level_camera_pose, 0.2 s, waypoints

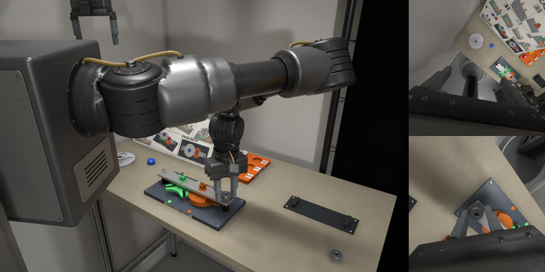R 50 514 700, 0 100 0, -93 0 -37, 37. L -340 115 972, 0 100 0, 99 0 -17, 110. Base. Camera 586, -1 42 91, 100 2 0
R512628425500600500407500463037 L415529493500600500599500483110 B500500500

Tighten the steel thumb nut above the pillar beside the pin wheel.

R513629425500600500438500422037
